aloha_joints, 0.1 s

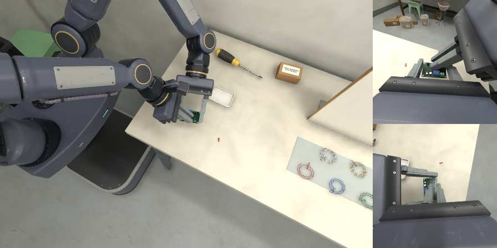R joints -43 48 5 94 118 -37 73, 487 144 81, 54 16 -83, 30 -95 1, 8. L joints 18 31 0 106 55 53 48, 489 150 74, 26 -83 -50, -95 -30 0, 59. Torso joints 420. Camera 612 -83 649, -19 33 -92, 88 47 -2
[0.314, 0.548, 0.005, 1.848, 0.954, 0.930, 0.840, 0.53, -0.753, 0.833, 0.086, 1.639, 2.051, -0.646, 1.280, 0.07, 0.420]

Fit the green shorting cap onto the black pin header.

[0.314, 0.550, 0.005, 1.848, 0.954, 0.928, 0.838, 0.44, -0.747, 0.814, 0.106, 1.627, 2.074, -0.674, 1.248, 0.16, 0.420]
